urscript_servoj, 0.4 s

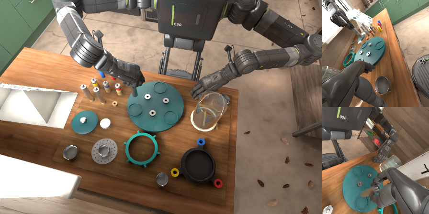R joints 114 46 -96 89 135 -80 -66, 468 -159 188, 0 -1 -100, -31 95 0, 17, tips 15 29 124, 24 61 125, 7 61 125, -10 41 57, -21 40 52. L joints 79 67 -75 134 84 -57 -1, 356 146 63, 0 0 -100, -39 92 0, 96, tips 15 12 123, 21 -106 124, 4 -106 125, -13 -107 122, -28 -104 102. Torso joints 208. Base. Camera 828 25 755, -44 -8 -89, -21 98 1
servoj([1.9862, 0.7955, -1.6789, 1.5462, 2.3520, -1.4034, -1.1575]) # right
rq_move(211) # right
set_thumb([0.015, 0.029, 0.124]) # right
set_index([0.024, 0.061, 0.125]) # right
set_middle([0.007, 0.061, 0.125]) # right
set_ring([-0.010, 0.041, 0.057]) # right
set_little([-0.021, 0.040, 0.052]) # right
servoj([1.3806, 1.1614, -1.3060, 2.3395, 1.4699, -0.9927, -0.0120]) # left
rq_move(0) # left
set_thumb([0.015, 0.012, 0.123]) # left
set_index([0.021, -0.106, 0.124]) # left
set_middle([0.004, -0.106, 0.125]) # left
set_ring([-0.013, -0.107, 0.122]) # left
set_little([-0.028, -0.104, 0.102]) # left
set_torso([0.208])
set_base([0.000, 0.000, 0.0000])

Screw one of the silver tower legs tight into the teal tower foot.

servoj([1.9529, 0.4533, -1.6192, 1.3722, 2.4253, -1.6629, -1.5147]) # right
rq_move(250) # right
set_thumb([0.016, 0.044, 0.120]) # right
set_index([0.023, 0.053, 0.123]) # right
set_middle([0.006, 0.054, 0.122]) # right
set_ring([-0.010, 0.042, 0.056]) # right
set_little([-0.021, 0.041, 0.052]) # right
servoj([1.3846, 1.1638, -1.3028, 2.3433, 1.4728, -0.9950, -0.0104]) # left
set_torso([0.207])
set_base([0.000, 0.000, -0.0001])
